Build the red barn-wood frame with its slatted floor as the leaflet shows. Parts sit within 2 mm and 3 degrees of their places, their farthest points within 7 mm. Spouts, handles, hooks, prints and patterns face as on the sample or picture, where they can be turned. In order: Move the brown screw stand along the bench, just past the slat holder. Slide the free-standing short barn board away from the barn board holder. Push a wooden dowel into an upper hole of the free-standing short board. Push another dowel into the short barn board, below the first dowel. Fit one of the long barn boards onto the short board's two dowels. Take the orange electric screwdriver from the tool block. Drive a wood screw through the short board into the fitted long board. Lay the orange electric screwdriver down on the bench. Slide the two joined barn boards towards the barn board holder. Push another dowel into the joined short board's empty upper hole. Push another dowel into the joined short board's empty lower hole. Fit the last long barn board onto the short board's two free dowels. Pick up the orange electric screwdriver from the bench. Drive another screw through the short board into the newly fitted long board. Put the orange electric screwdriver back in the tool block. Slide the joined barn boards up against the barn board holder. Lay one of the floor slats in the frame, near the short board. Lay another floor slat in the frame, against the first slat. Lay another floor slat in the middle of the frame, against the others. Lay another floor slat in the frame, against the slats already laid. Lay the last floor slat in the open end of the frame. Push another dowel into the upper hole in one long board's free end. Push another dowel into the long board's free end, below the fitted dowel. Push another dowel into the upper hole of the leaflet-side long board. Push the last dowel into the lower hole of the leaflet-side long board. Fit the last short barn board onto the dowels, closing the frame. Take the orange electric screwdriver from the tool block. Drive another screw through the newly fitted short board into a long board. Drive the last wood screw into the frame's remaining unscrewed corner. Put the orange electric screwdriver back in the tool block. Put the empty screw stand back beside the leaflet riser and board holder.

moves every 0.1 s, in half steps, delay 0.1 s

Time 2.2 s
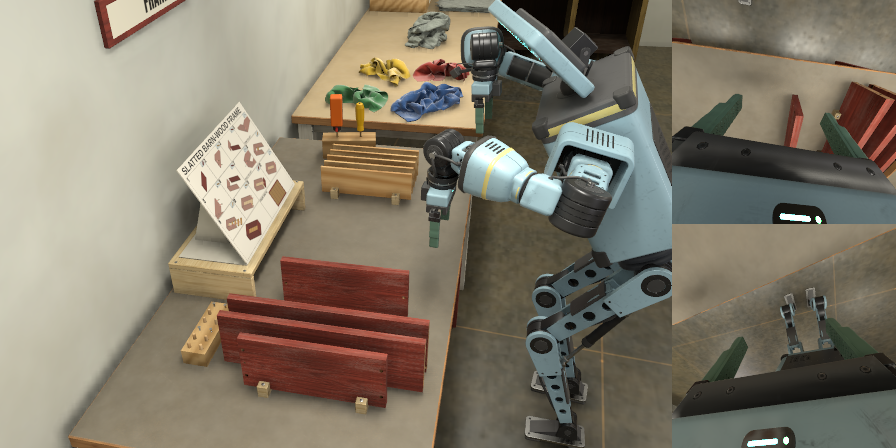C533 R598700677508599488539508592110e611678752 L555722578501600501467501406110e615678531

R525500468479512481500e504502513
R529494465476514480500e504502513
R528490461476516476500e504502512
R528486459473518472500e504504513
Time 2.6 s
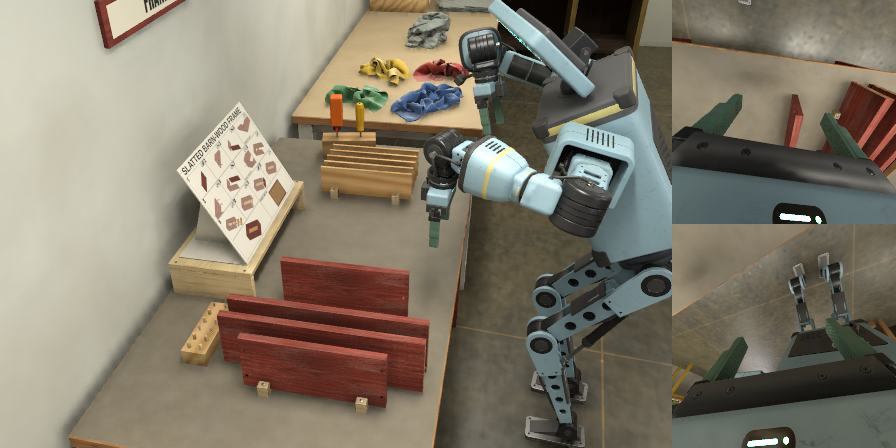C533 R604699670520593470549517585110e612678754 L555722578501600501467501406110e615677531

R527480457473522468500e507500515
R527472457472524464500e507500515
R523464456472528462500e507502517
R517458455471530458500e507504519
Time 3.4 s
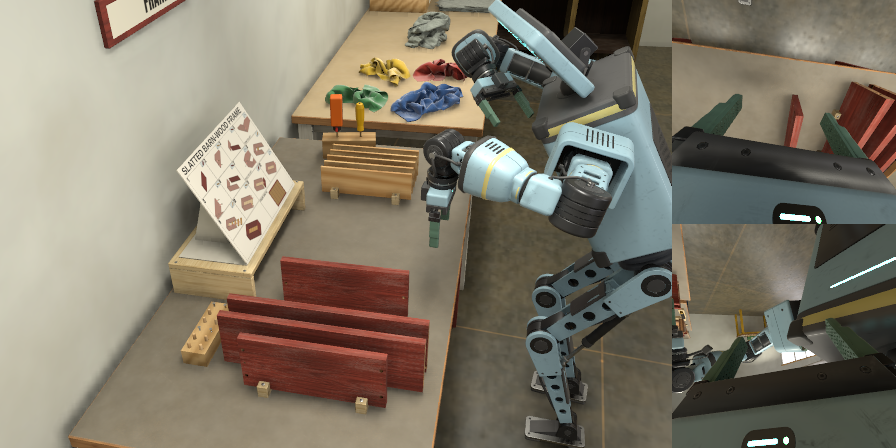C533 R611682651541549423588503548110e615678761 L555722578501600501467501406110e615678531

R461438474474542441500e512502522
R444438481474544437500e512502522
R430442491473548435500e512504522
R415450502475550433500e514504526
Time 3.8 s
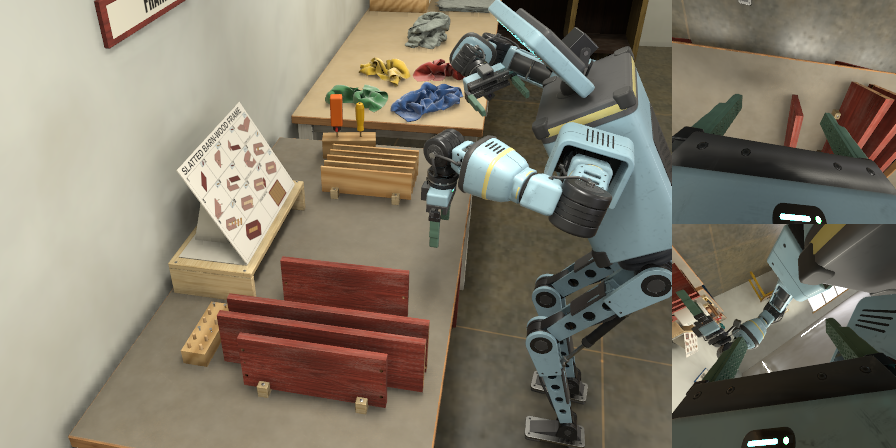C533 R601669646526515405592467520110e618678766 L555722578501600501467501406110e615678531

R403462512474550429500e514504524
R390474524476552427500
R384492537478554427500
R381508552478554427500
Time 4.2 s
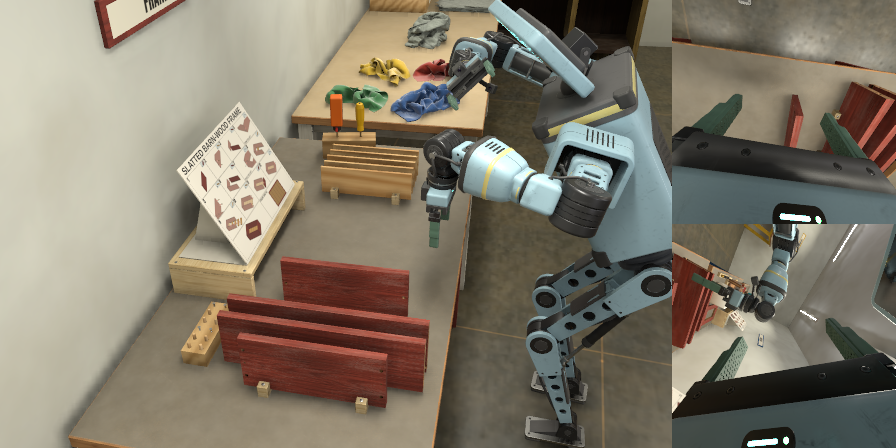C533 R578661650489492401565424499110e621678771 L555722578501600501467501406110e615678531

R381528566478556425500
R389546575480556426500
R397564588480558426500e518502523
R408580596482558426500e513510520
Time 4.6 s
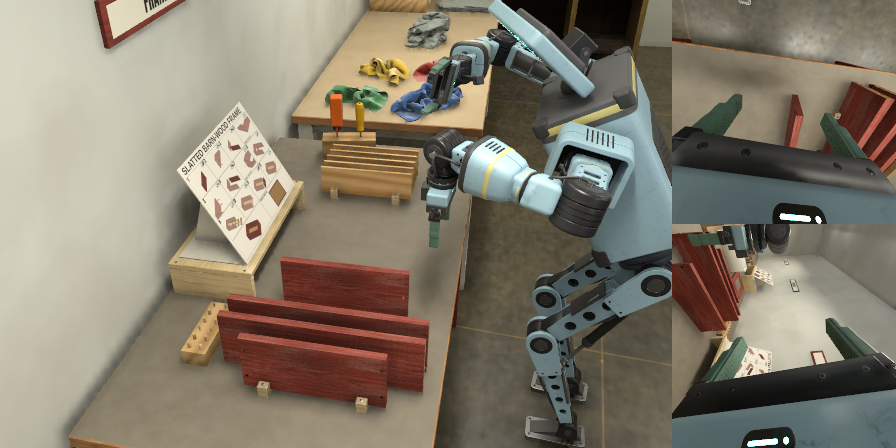C533 R553669665445495417511401498110e624679776 L555722578501600501467501406110e615677531

R426598603484558428500e515502518
R443604611485558430500e517500519
R462604616487558433500
R481600621490558437500
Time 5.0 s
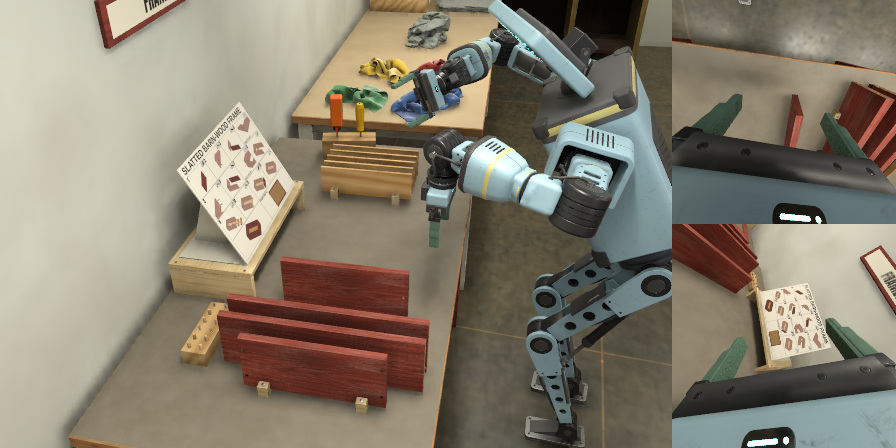C533 R538691689419524446461410518110e628680780 L555722578501600501467501406110e615678531

R498592624492558440500
R513578628495558444500
R526560623496554450500
R540548619496550452500
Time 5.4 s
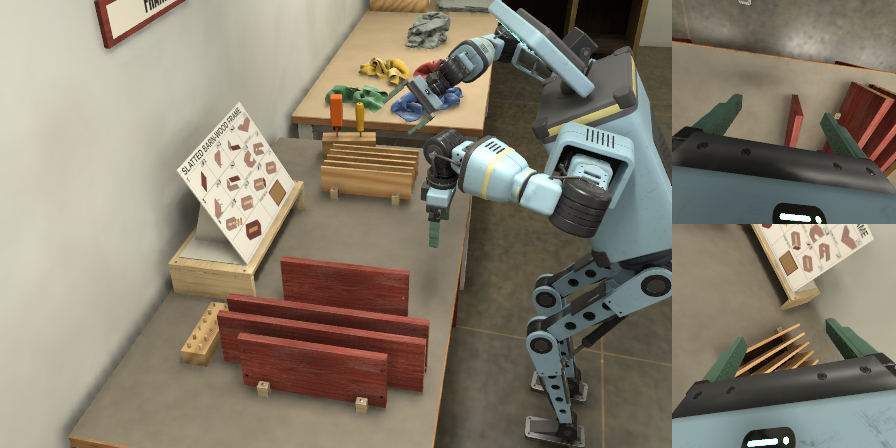C533 R539710716421558479440435546110e633679785 L555722578501600501467501406110e615677531

R549536614497546454500e530502525
R557524602497542456500e530500523
R565518591497536458500
R567510576496532462500
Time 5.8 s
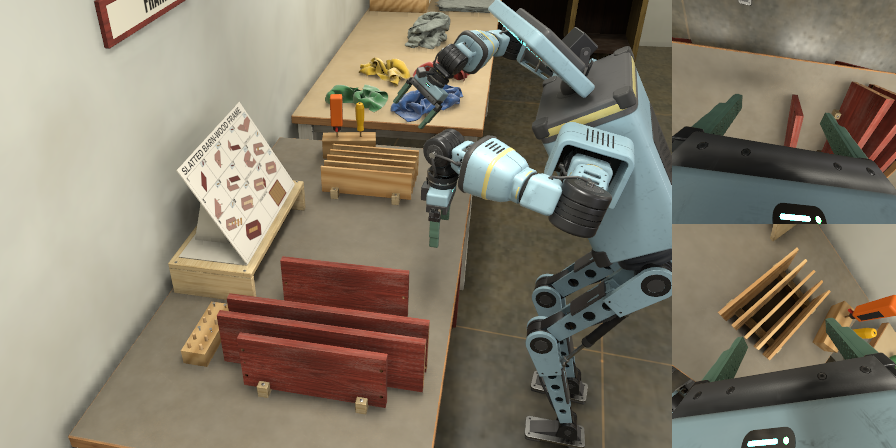C533 R551717740443582500441459569110e640679790 L555722578501600501467501406110e615677531

R569508566494528462500
R570504557494524464500
R567500548495520466500
R563496538495518470500
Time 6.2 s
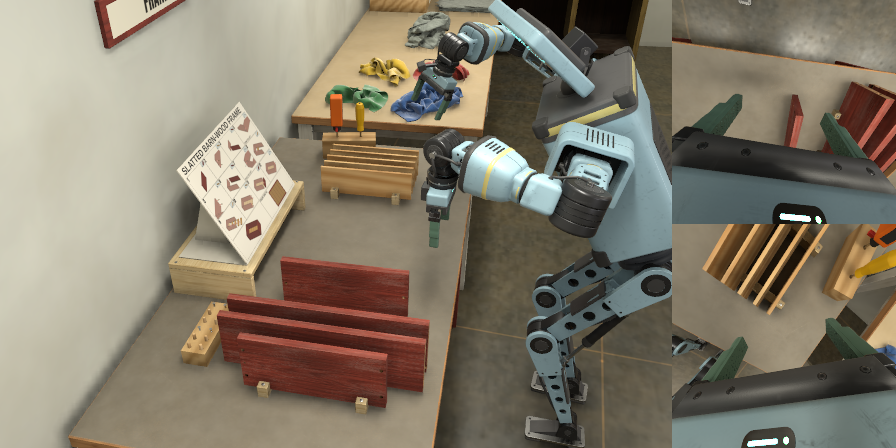C533 R567719754468595504447478582110e647678795 L555722578501600501467501406110e615677531

R558494531496514472500
R553492526496512476500
R548492521496510478500
R541492518495508481500
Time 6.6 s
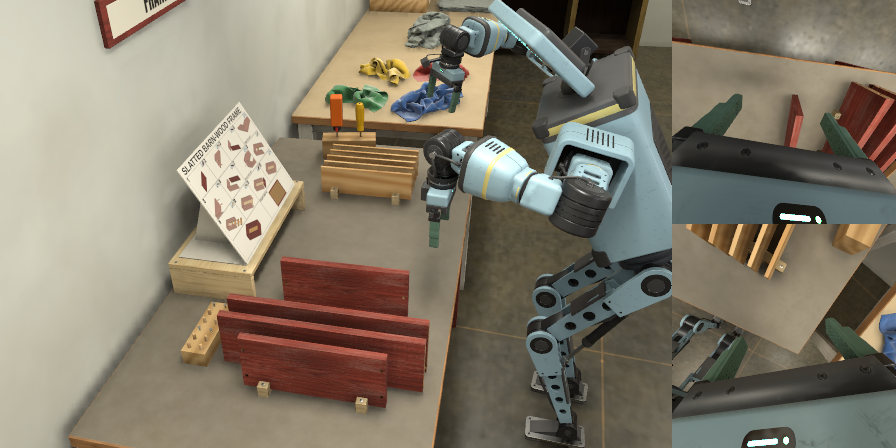C533 R580718760487599503453491588110e652678797 L555722578501600501467501406110e615677531

R535494515495506485500
R528494510498504488500
R519496507499502492500
R511498504499502494500 L500500498
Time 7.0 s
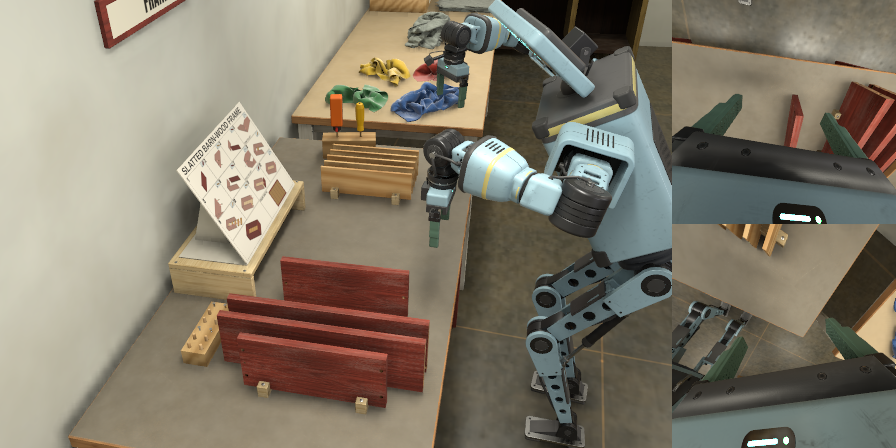C533 R587717763498600501456499590110e655678798 L555722578501600501467501406110e615677531

hold
R500500500 L500500500
hold
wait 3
L496500501500500502500
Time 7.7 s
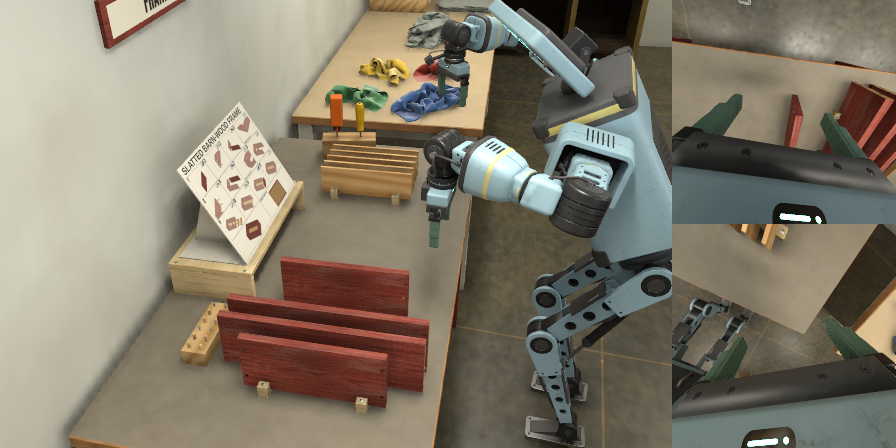C533 R588716763500600500457500590110e655678799 L555722578501600501467501406110e616678531

L492500501499500506500
L490500502499500508500
L488500502502500512500
L482500503500502514500
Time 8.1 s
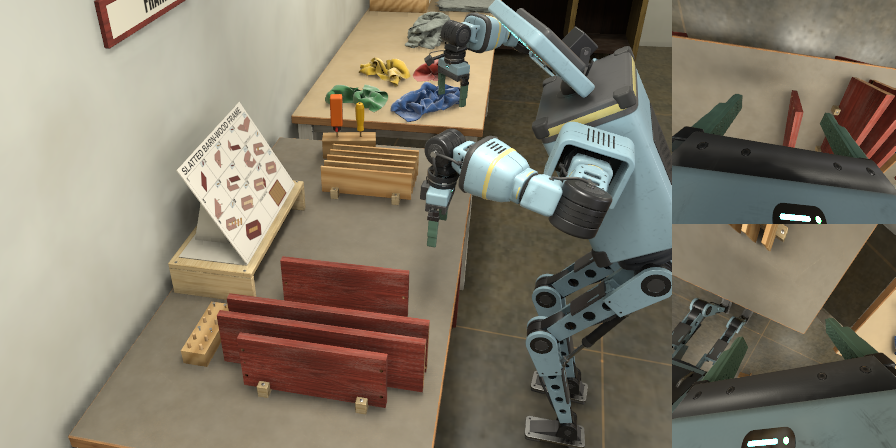C533 R588716763500600500457500590110e655678799 L553722578496600501467499406110e616678531

L478498504501502516500
L475496506501502520500
L469494509502502524500e499528494
L463490512503502528500e497532494
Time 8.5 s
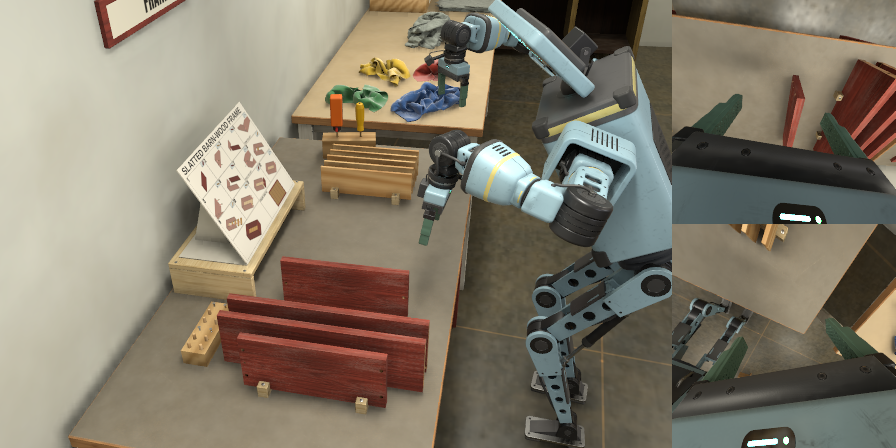C533 R588716763500600500457500590110e655678799 L549722579484599502466496406110e616682530

L458484519505502532500e495528497
L455478523506504536500e495530497
L452472528506506539500e490536500
L449462537507506541500
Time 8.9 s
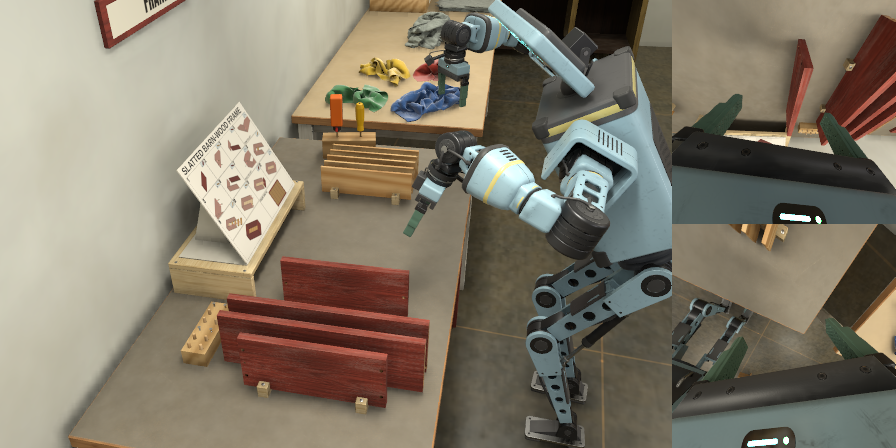C533 R588716763500600500457500590110e655678799 L539718584458591506465490407110e615688529

L448450543509508543500
L451440548510510547500
L456426556510512551500e485528507
Re500496498 L464414565511514555500e477526510
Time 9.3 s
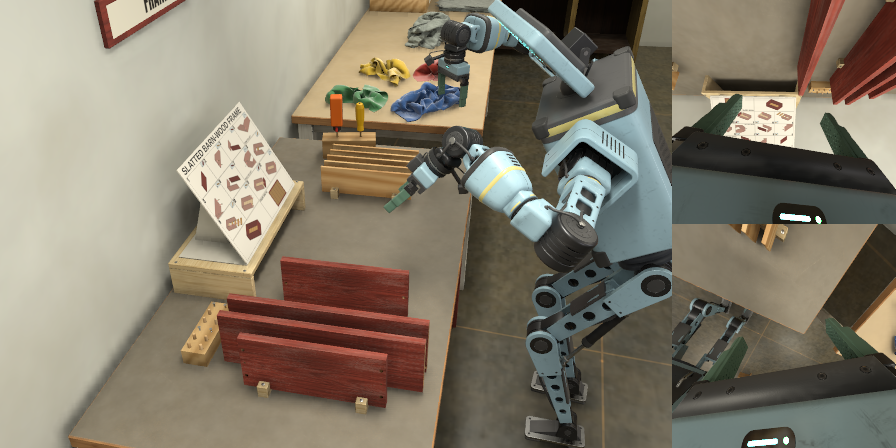C533 R588716763500600500457500590110e655678799 L528706594431570516463485408110e611697530

L469398574514516559500e470526513
L479384582514520563500e464524518
L487382581516522562500e472514515
L494398574519524556500e482506511
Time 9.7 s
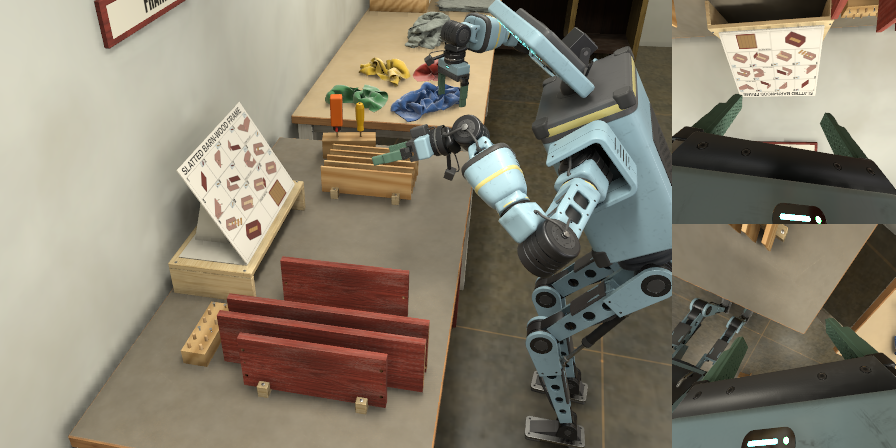C533 R588716763500600500457500590110e655678799 L523682611411531532460477411110e604703533

L498422561518524548500e494500503
L500446551515524540500e500500500
L503462544511526533500e504500497
L507472541509528529500e506496497
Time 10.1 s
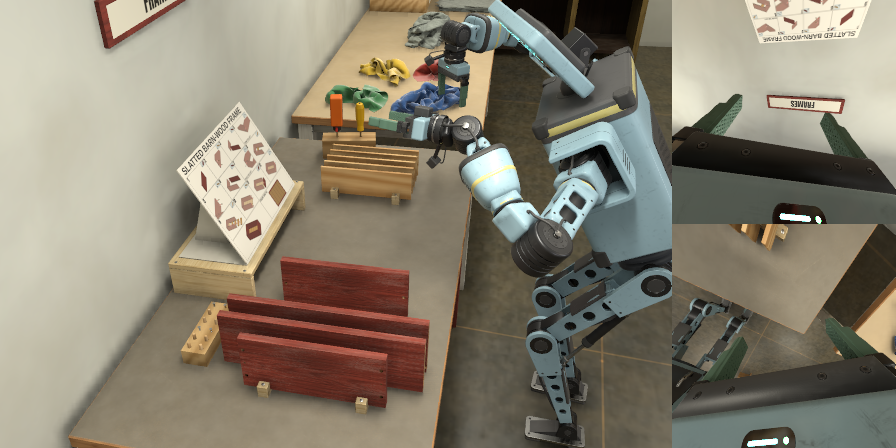C533 R588717763500600500457500590110e655678799 L523667623413499548454474415110e601704535

L513482542506530527500e507494495
L521492543504532524500e507494495
L529498542502534522500e506496497
L537508543497538521500e506498497
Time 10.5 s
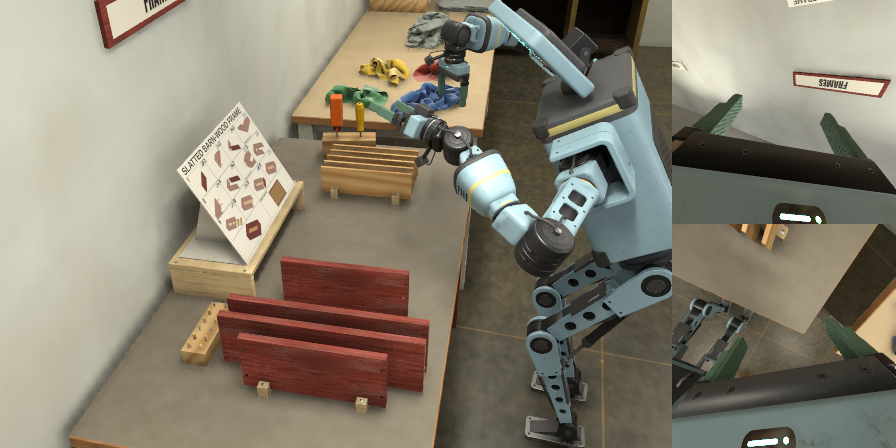C533 R588716763500600500457500590110e655678799 L526663633428479566441467426110e602703534

L544522544493540519500e505502495
L549530539491540518500e506500497
L554538536488542514500
L560548533486542512500
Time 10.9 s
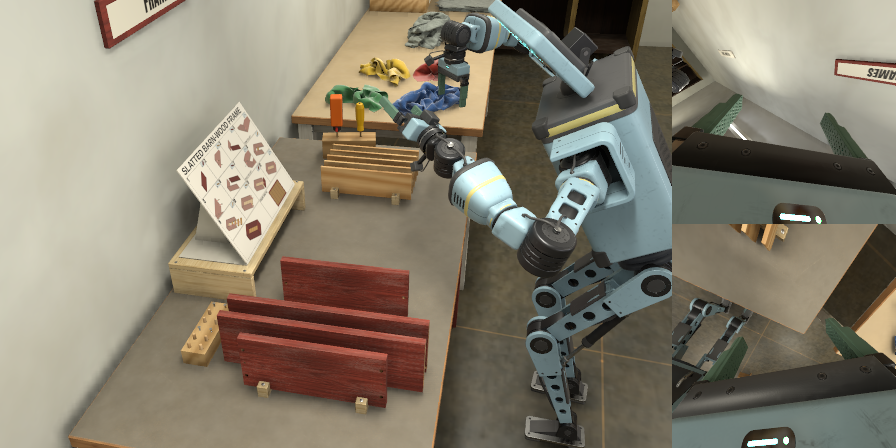C533 R588717763500600500457500590110e655678799 L537668642458474587427454450110e603703534

L561554529482542513500
L563556528478544516500
R500500500 L566554530476546524500
L564556534475546530500
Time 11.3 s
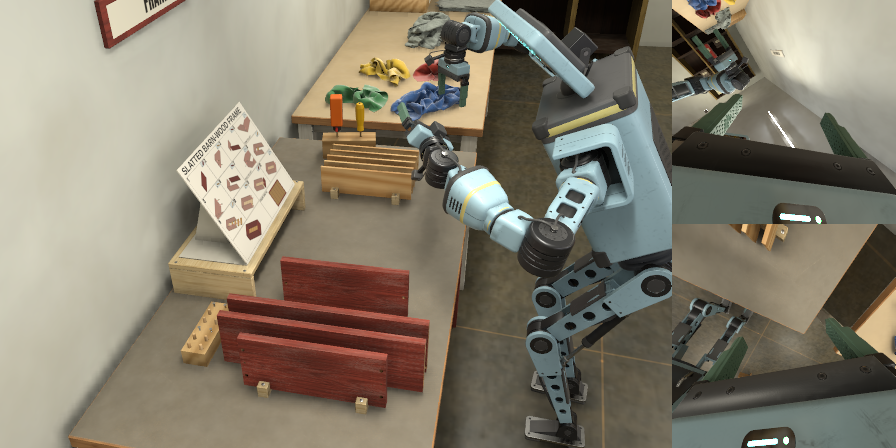C533 R588716763500600500457500590110e655678799 L551680649491484598422440483110e603703534

L563556536470546539500e458506527
L554558536467544546500e451496534
L546562531465542546500e451494536
L534566523463540545500e450490541
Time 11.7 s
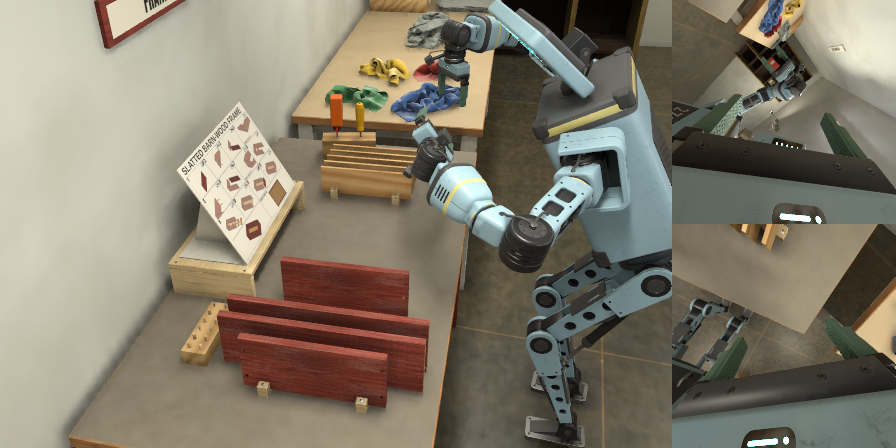C533 R588716763500600500457500590110e655678799 L564692656526509596446419523110e594704540

L520568513461536545500e452486542
L507566505458532543500e456476544
L497562496456530540500e459470545
L488556490455526538500e464468542
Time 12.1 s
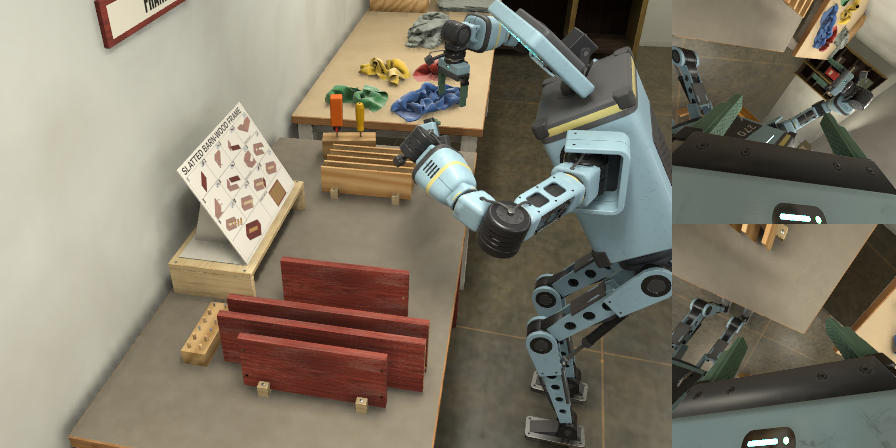C533 R588716763500600500457500590110e655678798 L567707658540548578485419557110e584701549

L477552483455520536500e470472537
L470538479457518535500e474466537
L467530473457516533500e476466536
L463518472460512531500e481462535
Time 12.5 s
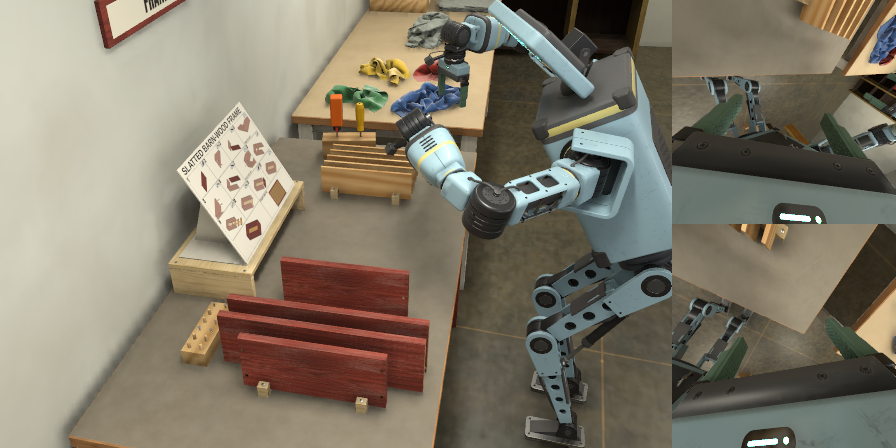C533 R588716763500600500457500590110e655678799 L562717654533580550516443580110e577694558

L463514472462508526500e485468531
L463506472465506524500e488466528
L465500473467504524500e492470524
L468494475471502521500e493474521
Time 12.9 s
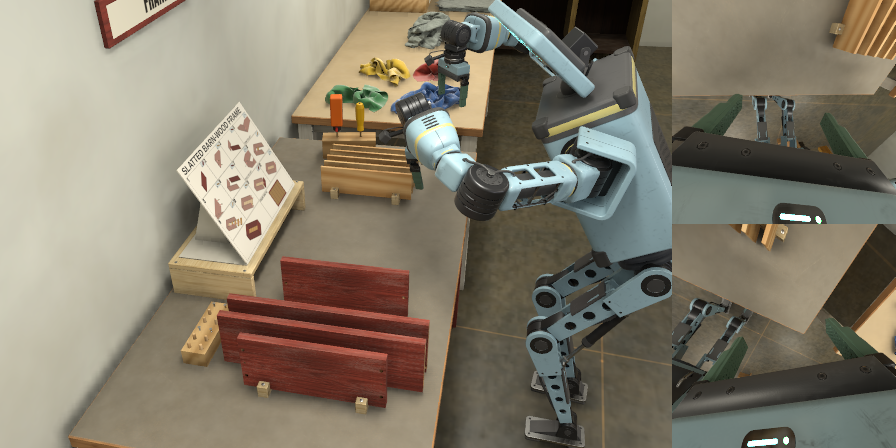C533 R588716763500600500457500590110e655678799 L553719647517595524530471591110e574687564

L472492476475502518500
L474490480478500516500
L479490483482500513500
L486492486487500508500
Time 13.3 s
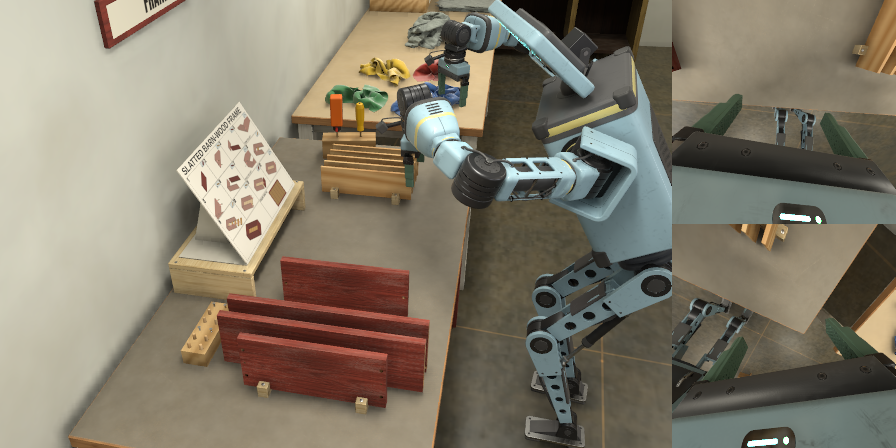C533 R588716763500600500457500590110e655678799 L547718643504600506533493594110e573682569

L490494491491500506500
L493496495
L498498498498500502500
hold
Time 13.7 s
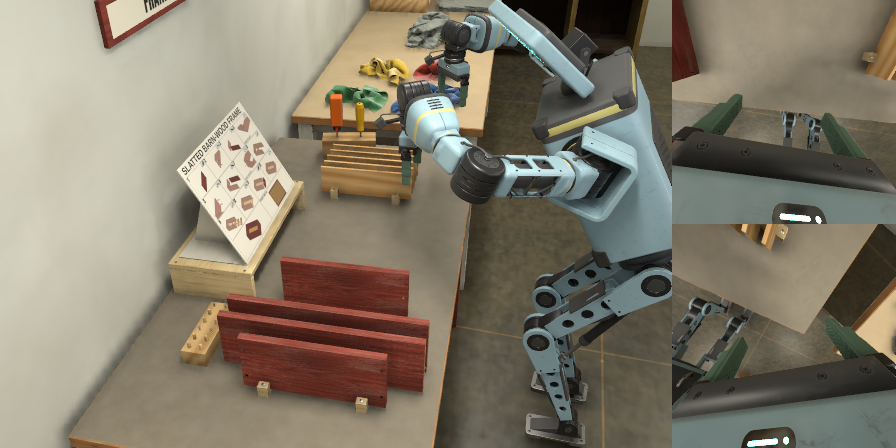C533 R588716763500600500457500590110e655678799 L545716641500600500533500594110e572680570

hold
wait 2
B501503502
B502507505
B503512507
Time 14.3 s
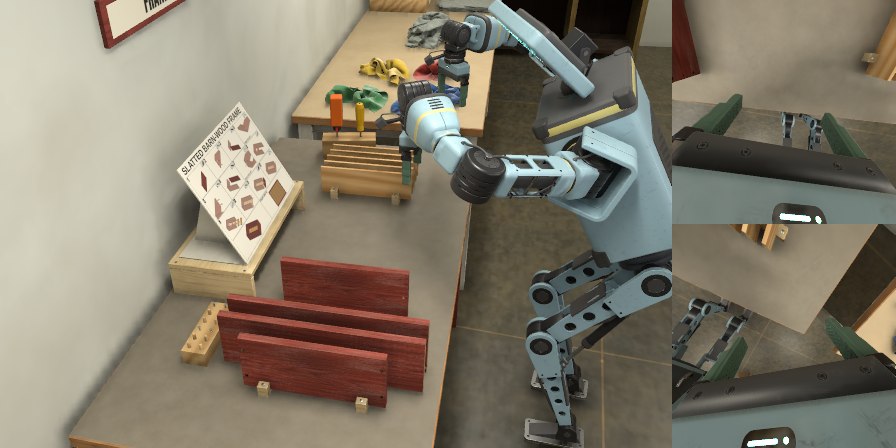C533 R588716763500600500457500590110e654678798 L545716640500600500533500594110e572680570

B504516510
B505519512
B506522514
B507525516
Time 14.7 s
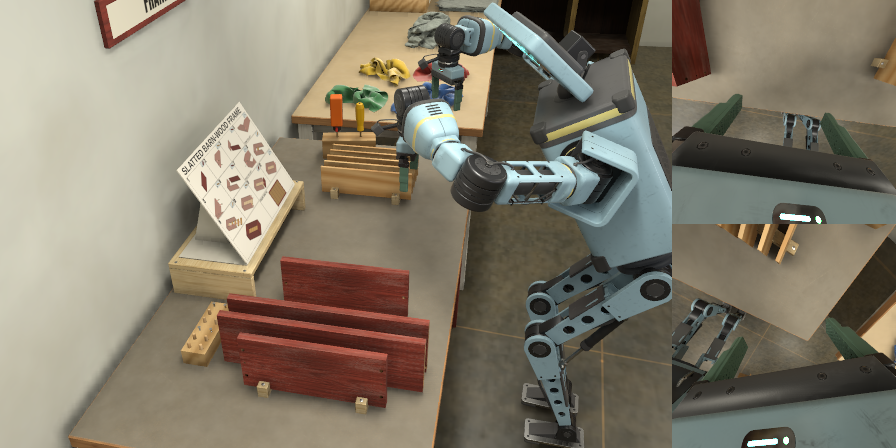C533 R581716754500600500454500589110e647678792 L542716631500600500530500595110e571680561

B508528518
B509531520
B509533521
B509535522
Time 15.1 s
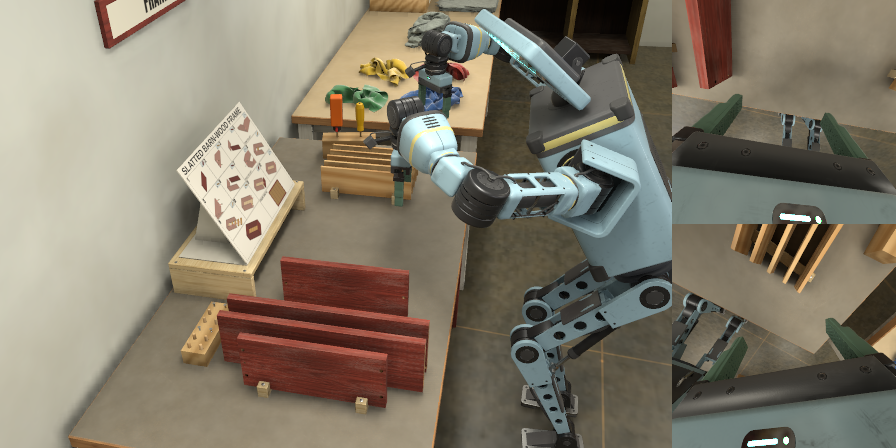C533 R569716738500600500449500586110e632678779 L536716613500600500525500597110e570680545

B509536523
B510536524
B510537524
B510538524
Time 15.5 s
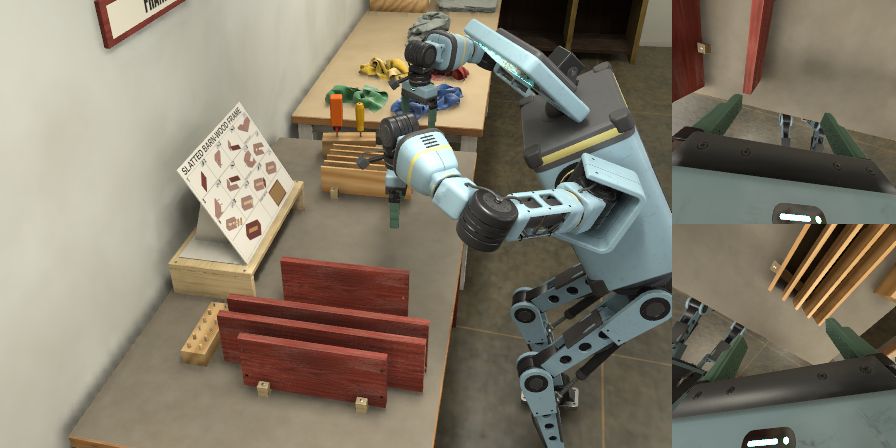C533 R555716716500600500443500582110e615678761 L531716588500600500518500598110e569680523

B510538525
B510537524
B510536523
B509535522
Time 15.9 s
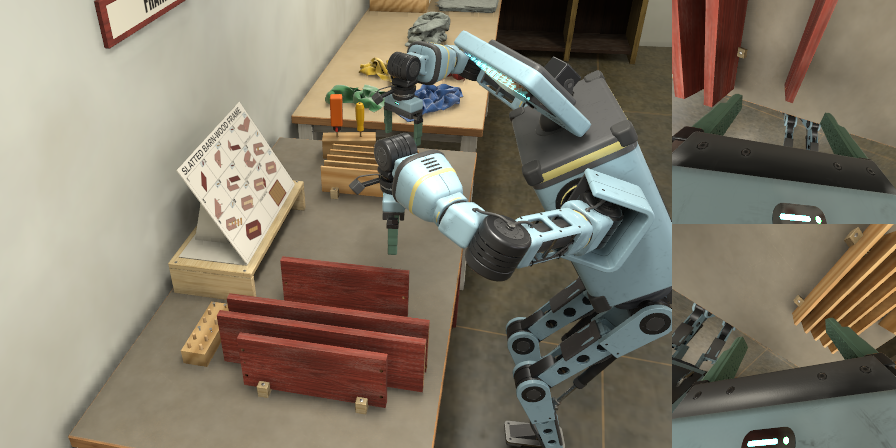C533 R541716692500600500437500578110e598678742 L527716563500600500511500599110e570680501

B508532521
B508530519
B508527517
B507525516
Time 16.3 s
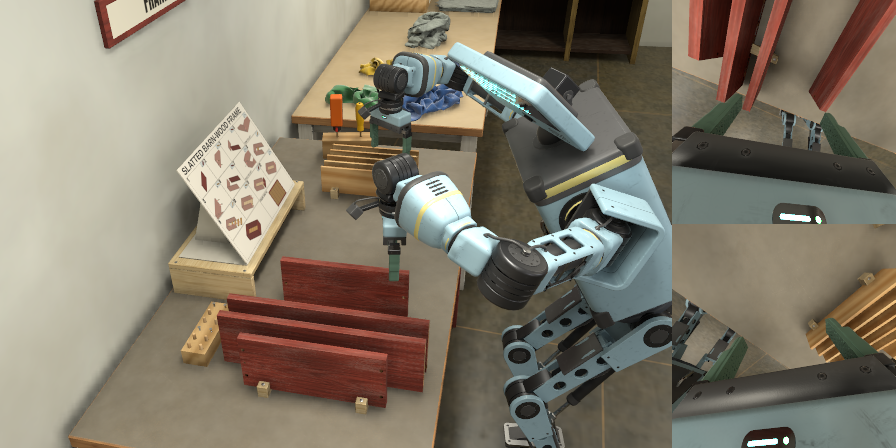C533 R531716670500600500432500574110e584678723 L525716540500600500504500600110e572680481

B506521514
B505518512
B504514509
B503511507
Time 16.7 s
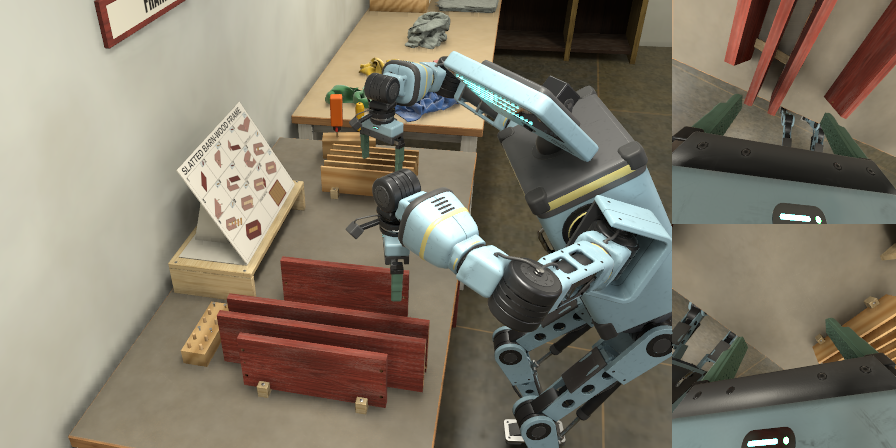C533 R525716655500600500429500571110e576678711 L525716525500600500500500600110e574680468

B502507504
hold
B501502502
B504506505
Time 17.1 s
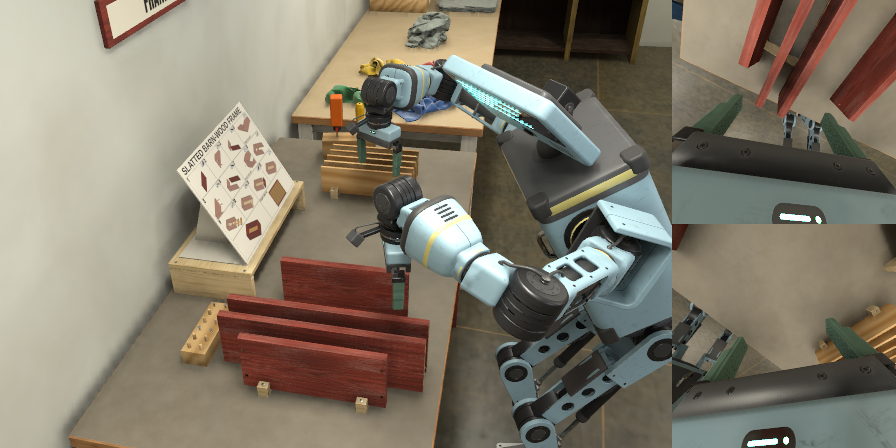C533 R523716650500600500428500570110e573678706 L525716520500600500499500600110e575680464

B508511508
B511515511
B514520515
B517524518
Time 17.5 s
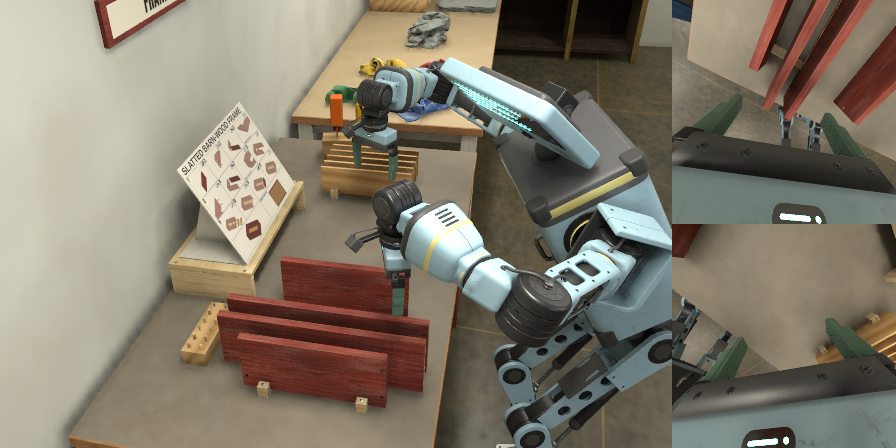C533 R519716643500600500427500568110e568678701 L524716514500600500496500600110e575680458

B519527520
B521530523
B523532525
B524535526
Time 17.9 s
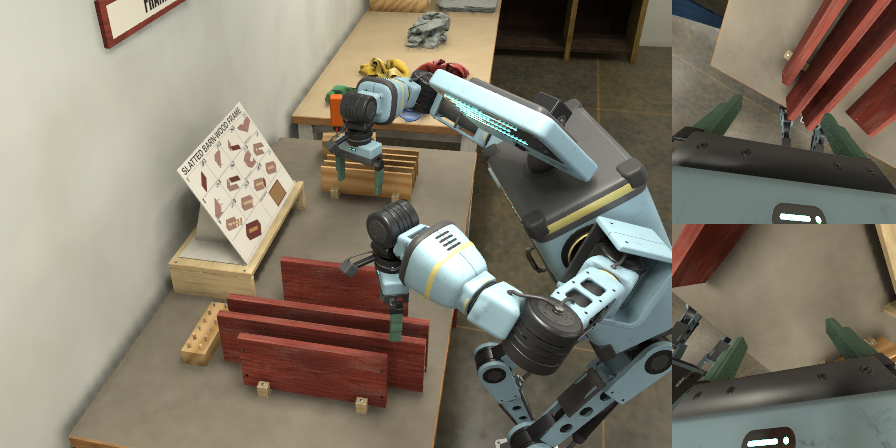C533 R509716627500600500423500564110e553678684 L521716497500600500491500600110e575680442

B525536527
B526537528
B527538528
B526537528
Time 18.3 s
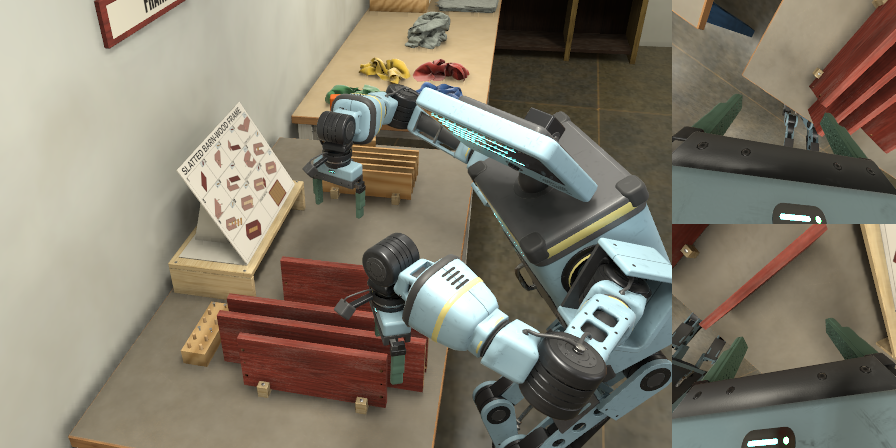C533 R494716595500600500418500557110e535678659 L518716468500600500482500598110e577680420

B525537528
B524536527
B524534525
B522531524
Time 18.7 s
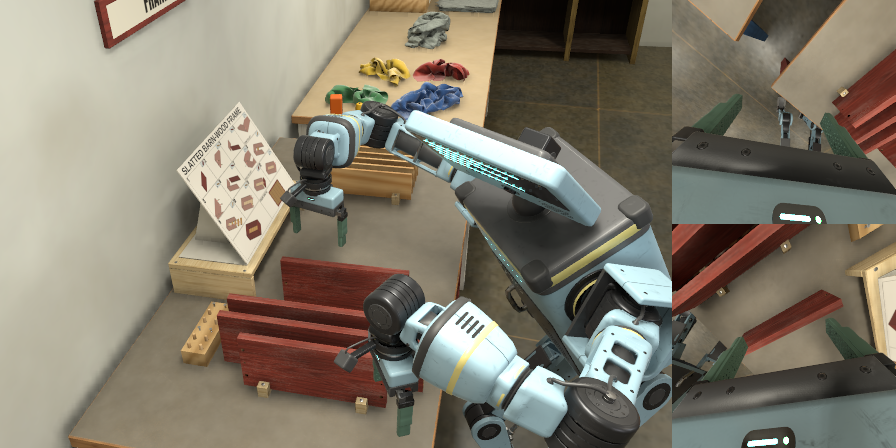C533 R483716566500600500413500550110e518678633 L518716440500600500474500596110e581680398

B520527521
B517524519
B515521516
B512517513
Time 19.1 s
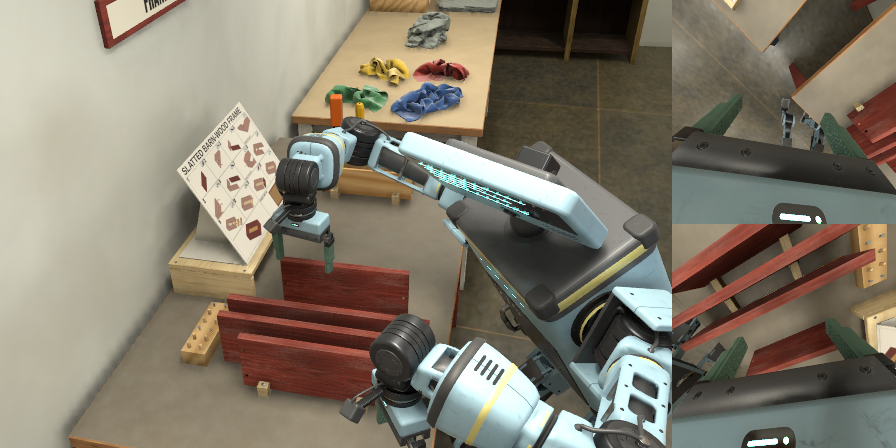C533 R476716542500600500410500544110e507678611 L519716419500600500467500594110e585680381

B509513509
B506508506
hold
hold
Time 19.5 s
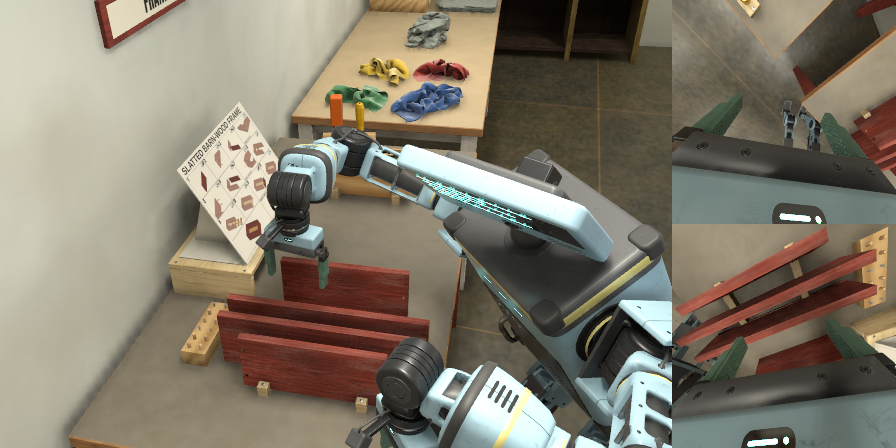C533 R474716530500600500409500541110e502678600 L520716409500600500464500593110e587680373

hold
hold
hold
R496500501500504500469
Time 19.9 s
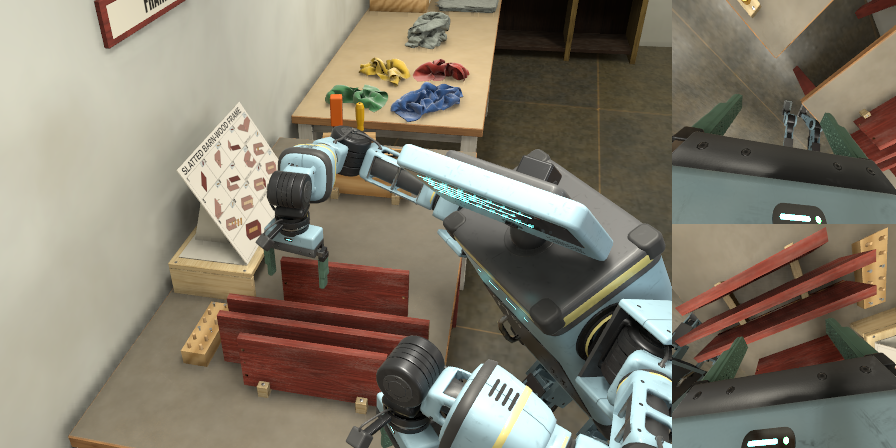C533 R474716531500600500409500541110e502678601 L520716409500600500464500593110e587680373

R493500505500508500500
R485500510500516500500
R480500513500524500500
R474500516500530500500
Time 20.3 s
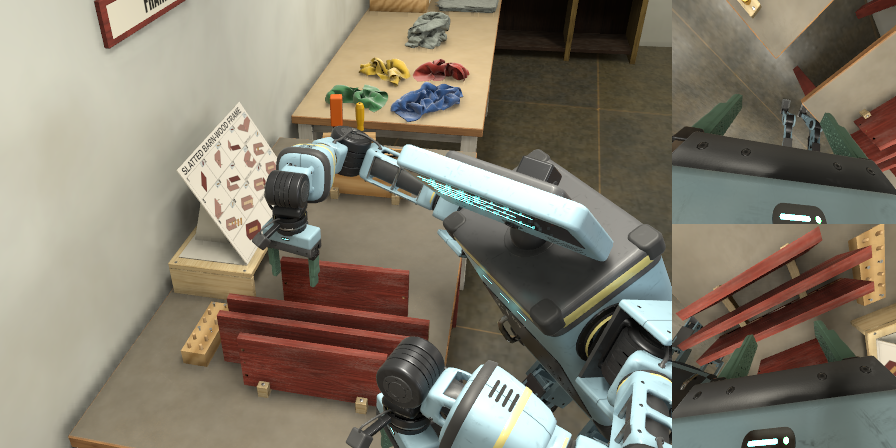C533 R472716532500600500412500547079e502678601 L520716409500600500464500593110e587680373

R471500519500536500500
R471500521500538500500
R471500521500536500500
R469500521500536502500
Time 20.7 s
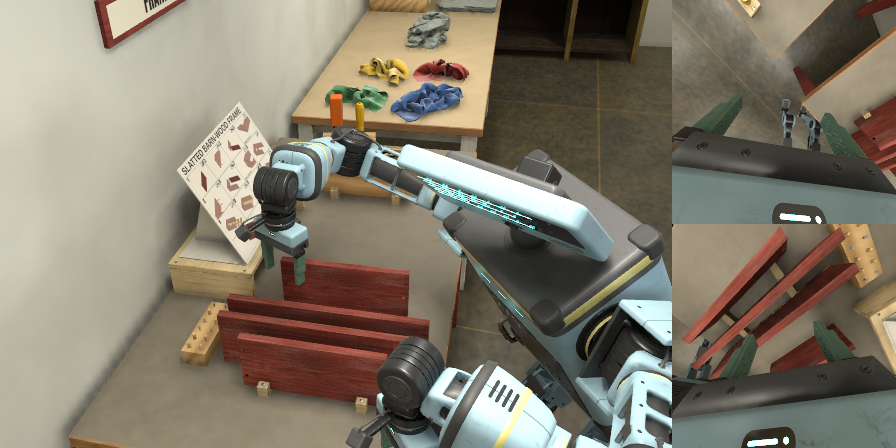C533 R466716536500600500426500568079e502678602 L520716409500600500464500593110e587680373

R469502519500536502500e502494502
R471504519500538500500
R471504519500538500500
R471508519500536500500
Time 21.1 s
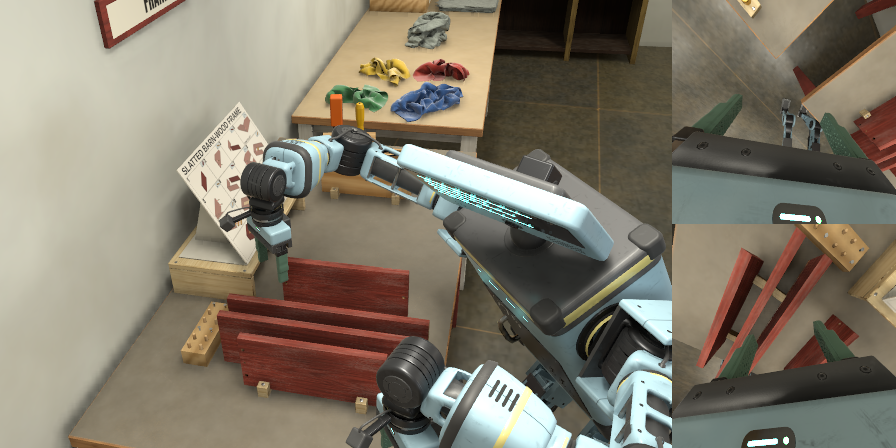C533 R459717540500600500449500586079e502678602 L520716409500600500464500593110e587680373

R473510519500536500500
R475514518500536500500
R476518516500536502500
R476520516500536502500
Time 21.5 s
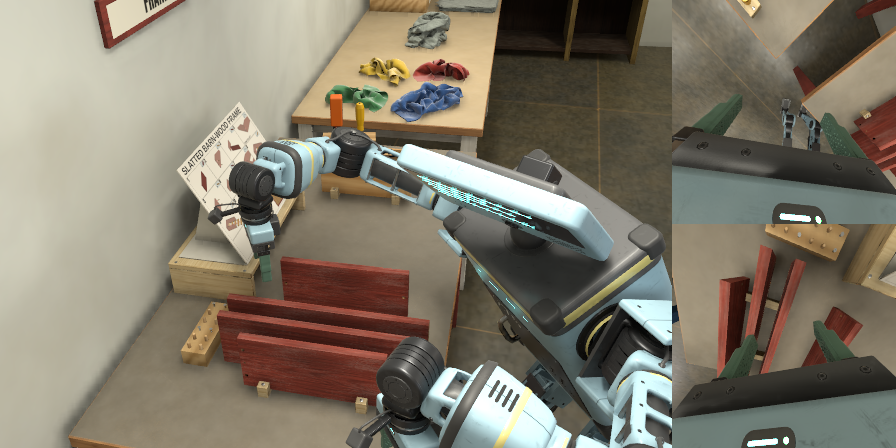C533 R453719544501600500474500597079e502679602 L520716409500600500464500593110e587680373

R478522516500538500500e500500500
R478524514500538500500
R480524513500536500500
R478526514500536500500
